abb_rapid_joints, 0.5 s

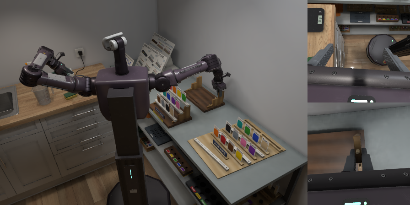R joints -13 109 -19 81 -54 13 -27, 377 -670 108, 9 -18 -98, -90 -43 0, 12. L joints 43 131 -36 118 -54 65 50, 333 379 360, 22 -60 -77, -94 -35 0, 110. Torso joints 780. Base. Camera -1214 -172 1162, 82 0 -57, -3 -100 -5
T_ROB_R: MoveAbsJ [-13.3,109.1,-19.1,81.1,-53.7,12.9,-27.3], vmax, fine, tool0;
T_ROB_R: g_MoveTo 11.6;
T_ROB_L: MoveAbsJ [42.7,130.7,-35.6,117.6,-53.6,65.4,49.6], vmax, fine, tool0;
T_ROB_L: g_MoveTo 110.0;
Set_torso [780.1];
Set_base [0.0,0.0,0.0];

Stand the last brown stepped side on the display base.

T_ROB_R: MoveAbsJ [-13.5,109.1,-18.9,80.9,-53.8,13.0,-27.4], vmax, fine, tool0;
T_ROB_R: g_MoveTo 33.5;
Set_base [0.1,0.0,0.0];
